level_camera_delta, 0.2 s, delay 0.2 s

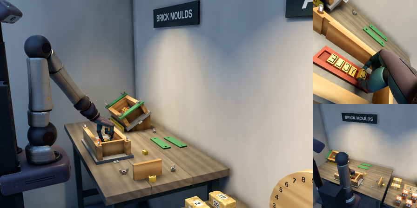R -261 508 1465, 0 100 0, 91 0 42, 13, tips 15 28 124, 16 66 125, 7 45 63, -10 42 56, -22 41 51. Base. Camera 575, 0 22 98, 100 2 0

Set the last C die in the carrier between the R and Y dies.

R501505501500500500487t501510498i502489497m500500500r500500500l501499501
